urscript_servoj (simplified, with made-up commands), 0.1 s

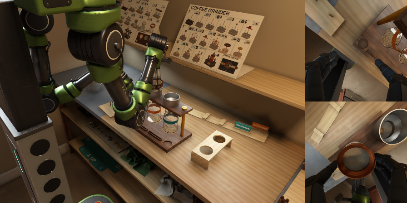R joints -21 19 119 22 -103 156, 505 -12 1077, -1 -1 -100, -54 -84 2, 82, tips 0 -50 145, 12 49 146, -12 48 146. L joints -20 -13 132 21 -85 151, 377 71 956, 0 0 -100, 59 -81 0, 91, tips 0 55 146, 12 -54 147, -12 -54 147. Torso joints 677. Base. Camera -250 -803 1623, 58 62 -52, 73 -68 0
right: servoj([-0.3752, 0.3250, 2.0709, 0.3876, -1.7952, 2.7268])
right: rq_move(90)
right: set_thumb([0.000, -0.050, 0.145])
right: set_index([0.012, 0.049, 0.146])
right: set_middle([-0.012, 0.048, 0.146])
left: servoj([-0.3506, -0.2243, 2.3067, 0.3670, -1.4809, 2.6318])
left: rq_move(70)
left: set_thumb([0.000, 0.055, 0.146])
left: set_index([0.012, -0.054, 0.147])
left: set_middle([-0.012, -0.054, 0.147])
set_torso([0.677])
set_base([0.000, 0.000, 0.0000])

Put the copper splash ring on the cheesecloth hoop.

right: servoj([-0.3752, 0.3212, 2.0689, 0.3866, -1.7886, 2.7239])
right: rq_move(120)
right: set_thumb([0.000, -0.043, 0.145])
right: set_index([0.012, 0.044, 0.146])
right: set_middle([-0.012, 0.043, 0.146])
left: set_thumb([0.000, 0.055, 0.145])
set_base([0.000, 0.000, -0.0002])
